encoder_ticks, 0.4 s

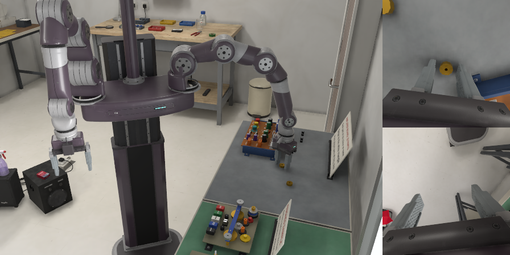R joints 16 17 29 123 0 11 -16, 320 -260 245, 0 0 -100, 0 100 0, 94. L joints 72 72 22 68 1 18 42, 192 593 20, 0 0 -100, -91 -42 0, 41. Torso joints 915. Base. Camera 1402 -136 938, -85 22 -47, 26 97 -1
2225,2239,2375,3452,2050,2175,1869,94,2868,2872,2295,2821,2054,2250,2531,41,915,0,0,2048

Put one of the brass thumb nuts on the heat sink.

2225,2239,2375,3452,2050,2175,1868,94,2868,2872,2295,2821,2053,2251,2533,1,915,0,0,2048
